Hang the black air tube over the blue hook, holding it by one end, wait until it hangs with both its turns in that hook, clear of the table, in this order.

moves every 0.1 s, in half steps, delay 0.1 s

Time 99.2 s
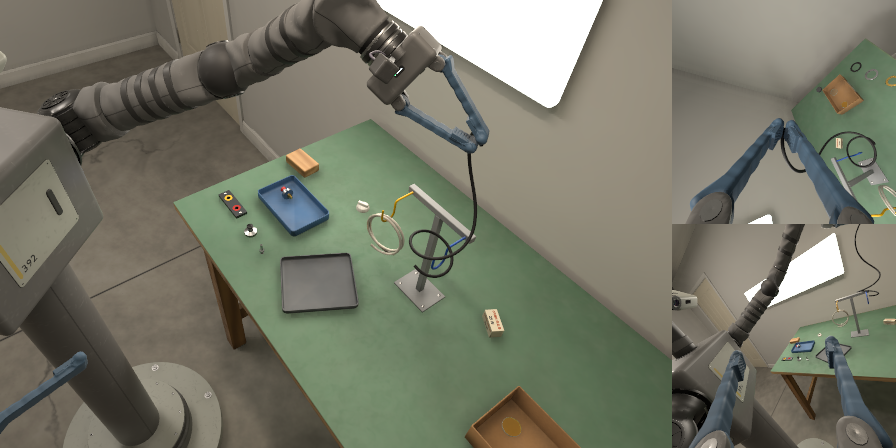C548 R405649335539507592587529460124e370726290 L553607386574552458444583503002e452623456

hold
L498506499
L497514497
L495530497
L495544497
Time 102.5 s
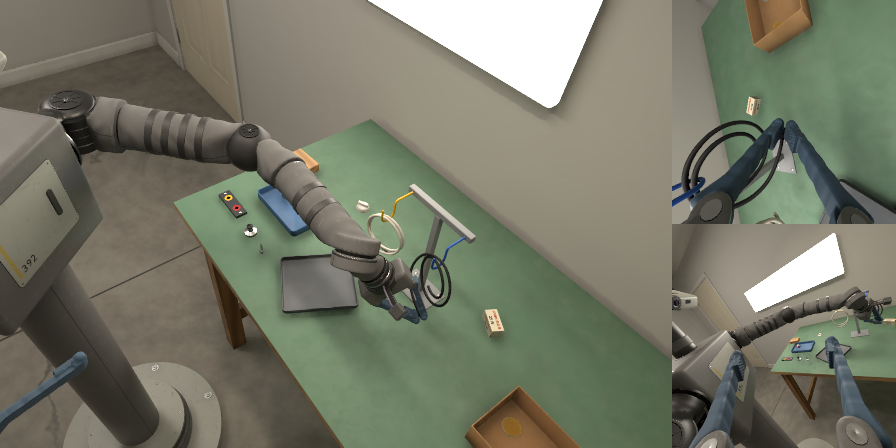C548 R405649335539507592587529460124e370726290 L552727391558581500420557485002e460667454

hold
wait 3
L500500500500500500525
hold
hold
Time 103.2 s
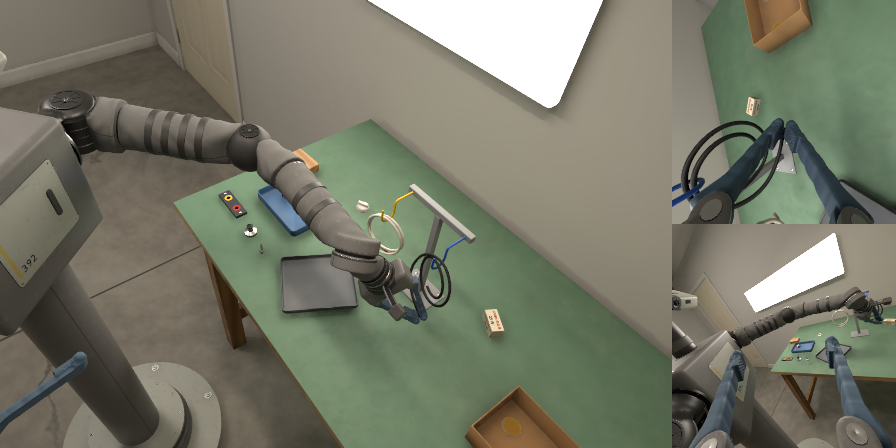C548 R405649335539507592587529460124e370726290 L552727391558581500420557485002e460667454

hold
hold
hold
L500500500500500500520
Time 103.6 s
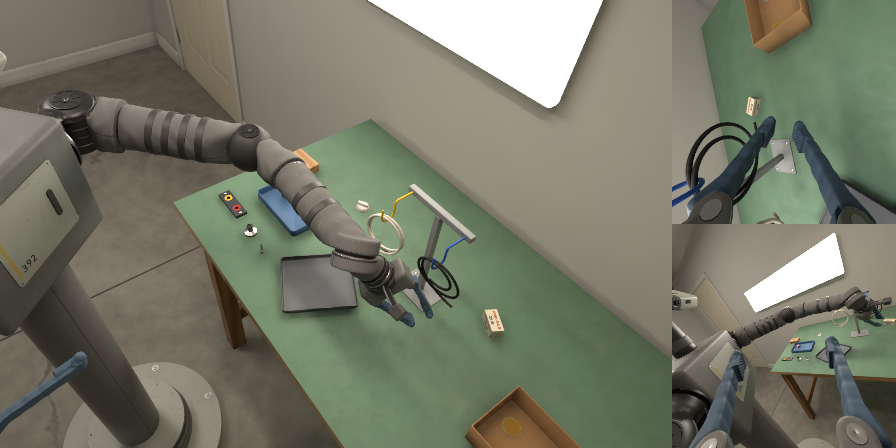C548 R405649335539507592587529460124e370726290 L552727391558581500420557485027e460667454

L491498497
L474494491500500500525e502480512
L445490492e503470530
L415486497500500500524
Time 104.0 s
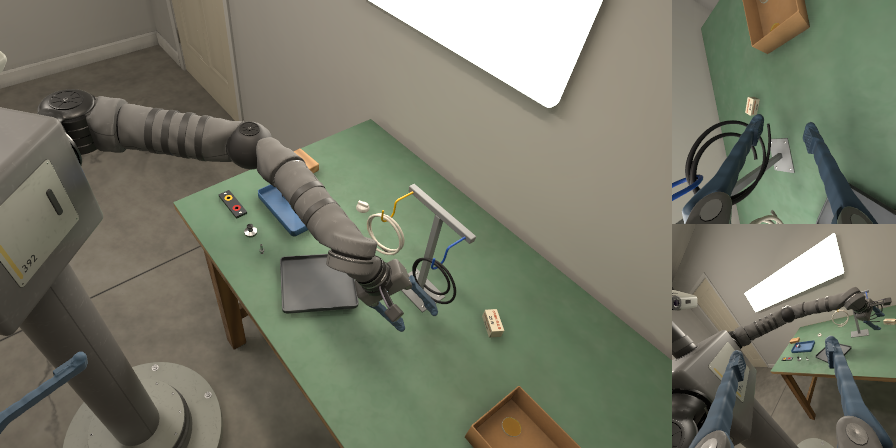C548 R405649335539507592587529460124e370726290 L549727390558581500420558485068e460666455

L391486513
L382484530
L390488544e495454581
L413490550e492456569
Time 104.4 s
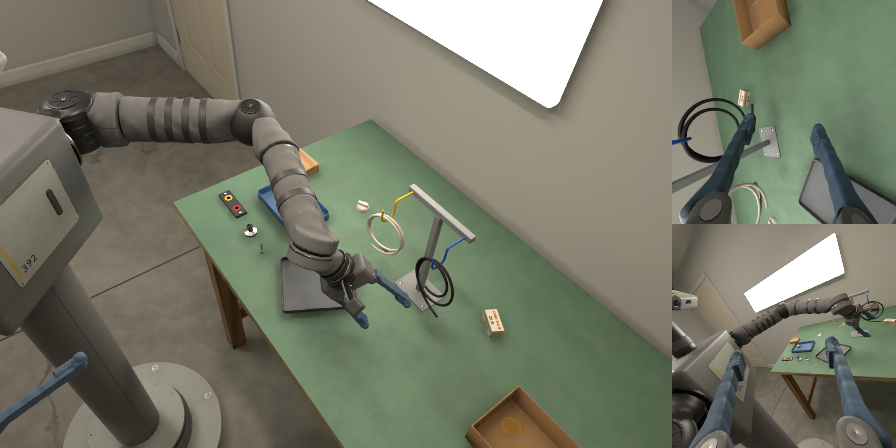C548 R405649335539507592587529461124e370726290 L530724392559581499420558485087e460660467

L441496541
L470500524
hold
hold
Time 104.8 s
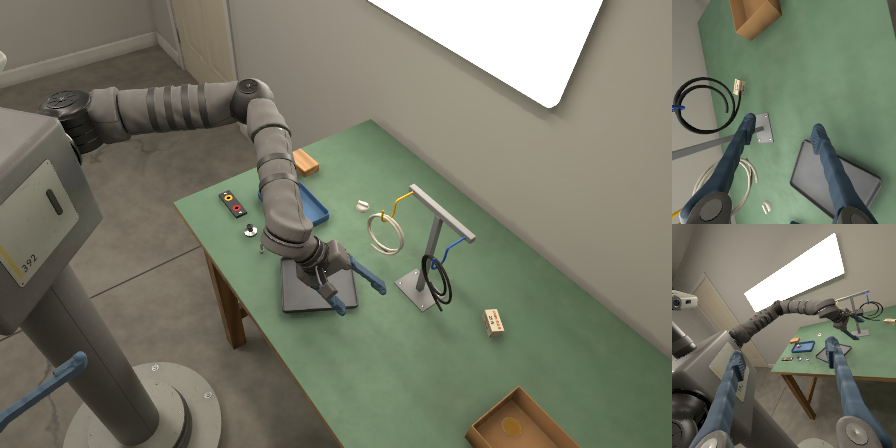C548 R405649335539507592587529461124e370726290 L521723399559581499420558485087e459655477

hold
hold
hold
hold
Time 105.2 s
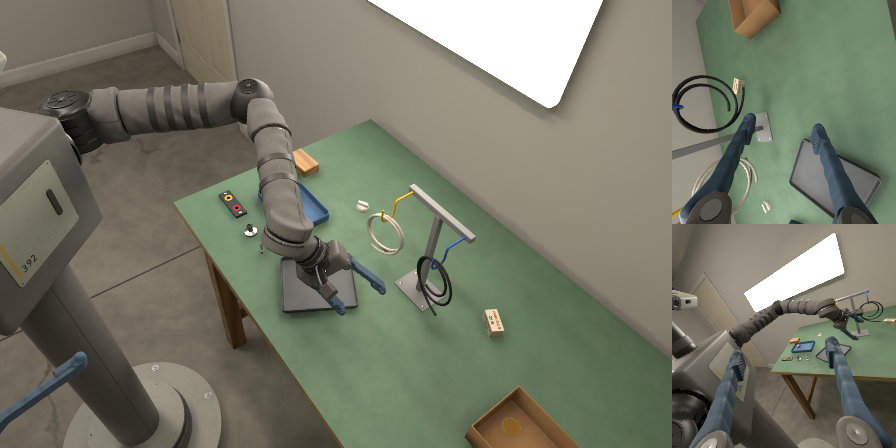C548 R405649335539507592587529460124e370726290 L521723399558581500420558485087e459655477

hold
hold
hold
hold
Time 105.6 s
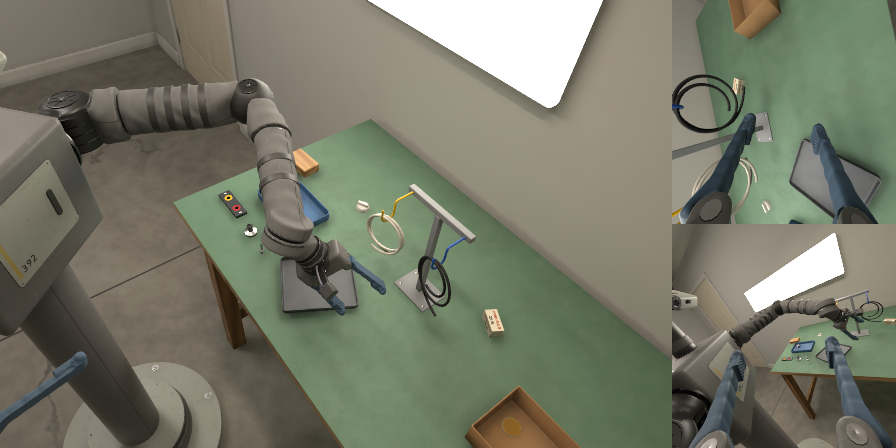C548 R405649335539507592587529460124e370726290 L521723399558581500420558485087e459655477

hold
hold
hold
hold
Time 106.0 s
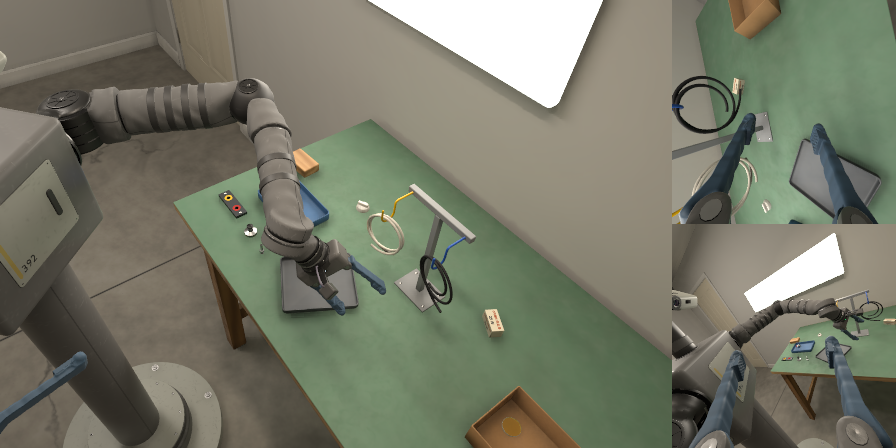C548 R405649335539507592587529460124e370726290 L521723399558581500420558485087e459655477

hold
hold
hold
hold
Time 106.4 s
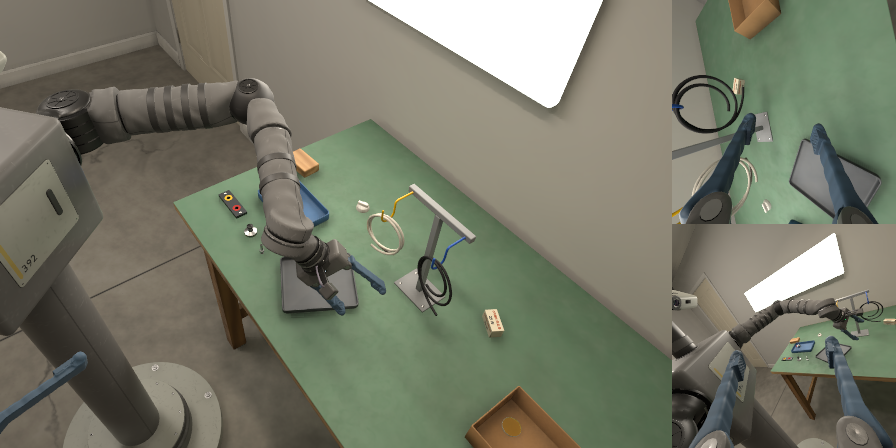C548 R405649335539507592587529460124e370726290 L521723399558581500420558485087e459655477

hold
hold
hold
hold
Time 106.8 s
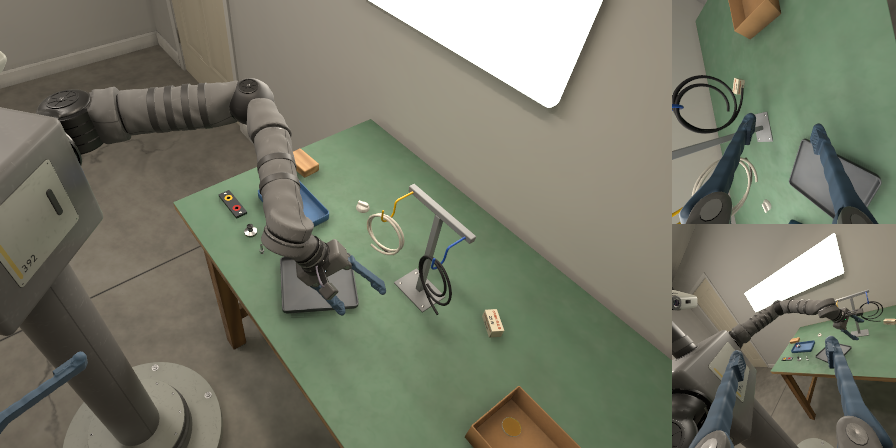C548 R405649335539507592587529460124e370726290 L521723399558581500420558485087e459655477

hold
hold
hold
hold
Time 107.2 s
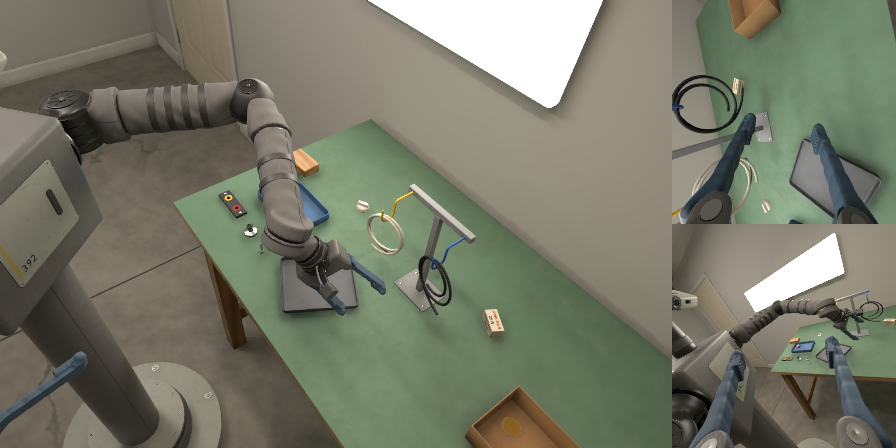C548 R405649335539507592587529460124e370726290 L521723399558581500420558485087e459655477

hold
hold
hold
hold
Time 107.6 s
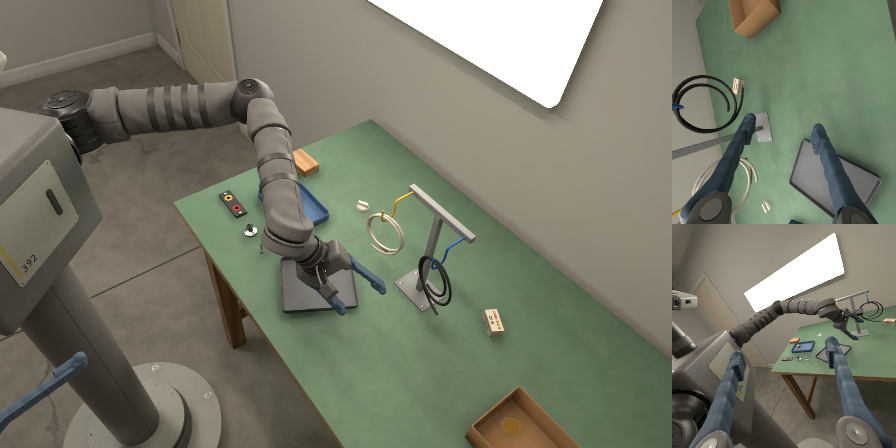C548 R405649335539507592587529460124e370726290 L521723399558581500420558485087e459655477

hold
hold
hold
hold
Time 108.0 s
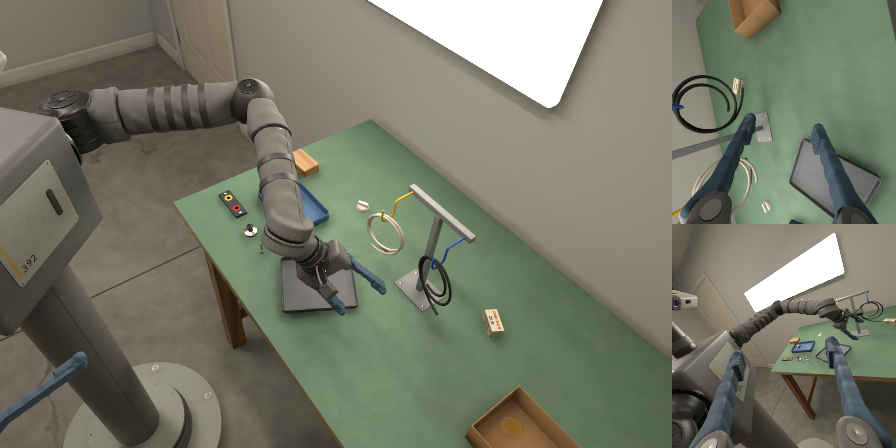C548 R405649335539507592587529460124e370726290 L521723399558581500420558485087e459655477

hold
hold
hold
hold
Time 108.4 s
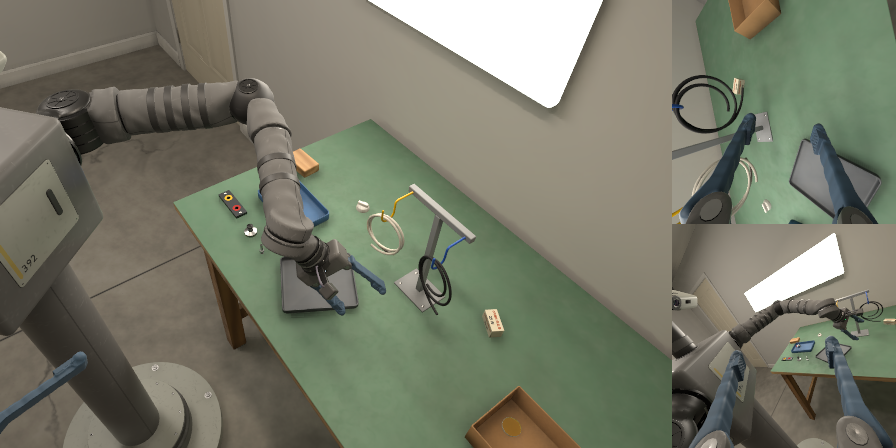C548 R405649335539507592587529460124e370726290 L521723399558581500420558485087e459655477

hold
hold
hold
hold
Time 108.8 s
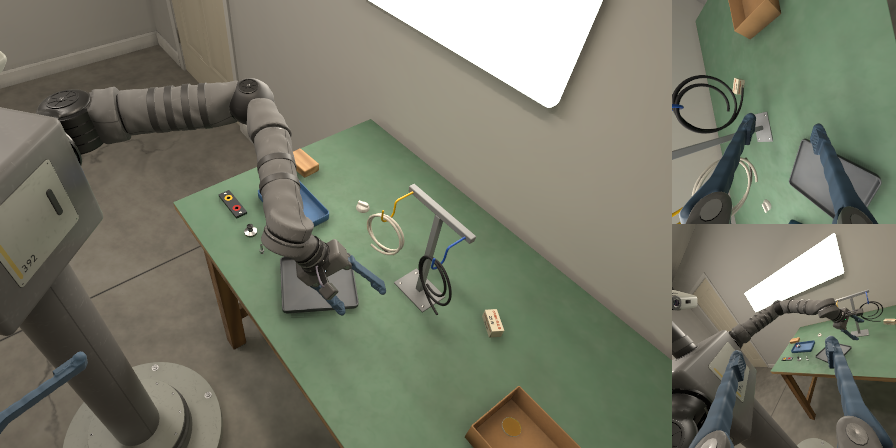C548 R405649335539507592587529460124e370726290 L521723399558581500420558485087e459655477

done
